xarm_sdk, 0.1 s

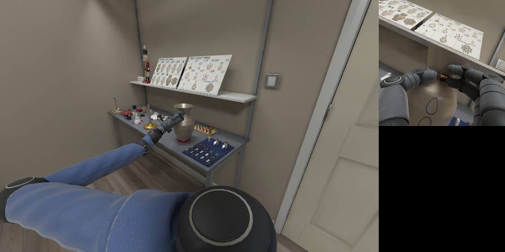R 451 -989 970, -24 -93 27, -86 34 38, 20, tips 0 -22 159, 15 21 160, -15 21 160. Base. Head -72 22. Camera 85 -94 1284, 28 -88 -38, -95 -31 0
arm.set_servo_cartesian([450.7, -988.5, 970.2, 53.9, -62.2, 18.1])
arm.set_gripper_position(113)
arm.move_thumb(0.0, -22.2, 158.7)
arm.move_index(15.2, 20.6, 160.2)
arm.move_middle(-15.2, 20.5, 159.6)
base.move(0.0, 0.0, 0.0)
head.move(-72.2, 22.3)

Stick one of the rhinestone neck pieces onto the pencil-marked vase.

arm.set_servo_cartesian([449.3, -987.8, 970.3, 53.9, -62.4, 18.8])
arm.set_gripper_position(116)
arm.move_thumb(0.0, -22.7, 159.2)
arm.move_index(15.2, 20.0, 159.6)
arm.move_middle(-15.2, 20.5, 159.7)
head.move(-72.1, 22.4)
